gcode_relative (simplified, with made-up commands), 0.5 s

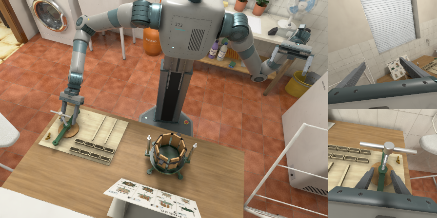R 407 -632 81, 66 -13 -74, -20 -98 0, 62. L 321 431 606, 87 -48 -7, -49 -86 -16, 128. Base. Camera 1039 -125 1148, -60 4 -80, -7 99 11

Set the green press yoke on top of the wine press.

T1 G91 G1 X20.8 Y-6.5 Z-25.8 A-0.4 B0.3 C-0.7 S61.7
T2 G91 G1 X0.6 Y-0.3 Z-0.1
